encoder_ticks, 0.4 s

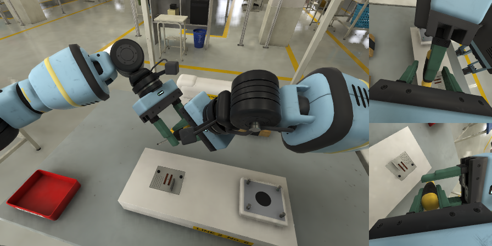R joints 104 27 -79 119 -113 65 -56, 448 41 210, 33 56 -76, 39 65 65, 29. L joints 100 33 -74 92 123 -79 118, 449 43 211, -37 -62 -69, -87 50 2, 60. Torso joints 458. Base. Head 6 45. Camera 163 8 527, 71 7 -70, 10 -99 0
3229,2359,1147,3400,761,2789,1415,29,3188,2426,1204,3099,3449,1147,3385,60,458,0,0,2048,2113,2555

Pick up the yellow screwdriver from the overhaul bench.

3229,2360,1148,3400,761,2788,1415,0,3212,2439,1225,3063,3474,1096,3369,60,458,0,0,2048,2114,2556
